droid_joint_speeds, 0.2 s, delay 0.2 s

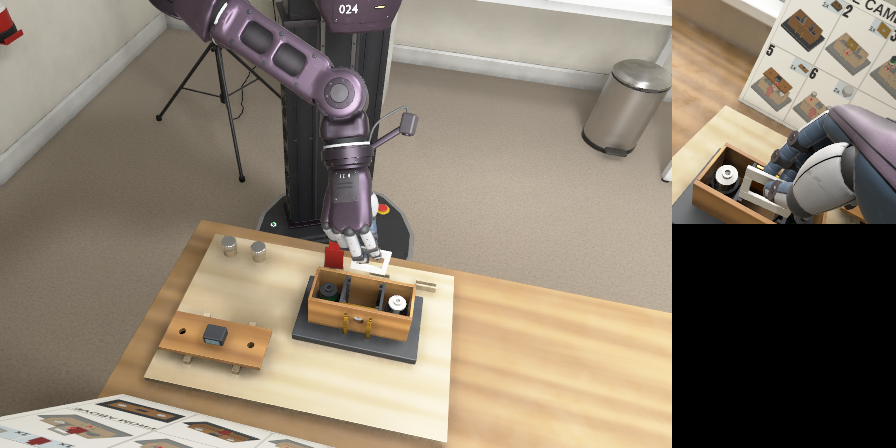R joints 103 34 -118 88 -120 51 -77, 636 -123 151, 14 29 -95, 90 -43 0, 0, tips 12 32 104, 20 45 105, 5 45 105, -8 35 50, -18 34 46. Torso joints 619. Camera 1034 -285 649, -66 18 -73, 23 97 4

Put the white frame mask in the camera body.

[-0.01, 0.00, 0.00, -0.01, 0.00, -0.01, -0.01, 1.00, 0.000, 0.000, 0.000, 0.000, 0.000, 0.000, 0.000, 0.000, 0.000, 0.000, 0.000, 0.000, 0.000, 0.000, 0.000, 0.000]
